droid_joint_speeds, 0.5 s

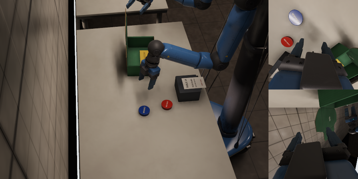R joints 37 7 89 75 -90 96, 531 -286 1079, 60 76 -26, -79 62 0, 88. L joints 1 2 110 -3 -102 35, 478 233 1006, 18 6 -98, 60 -80 6, 65. Torso joints 834. Base. Camera 544 1410 2299, 0 -66 -75, -100 1 0

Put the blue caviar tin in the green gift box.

[0.00, 0.00, 0.00, 0.00, 0.00, 0.00, 0.06, 0.52, 0.03, -0.26, 0.12, 0.24, -1.14, 0.31, 0.000, 0.000, 0.000, 0.000]
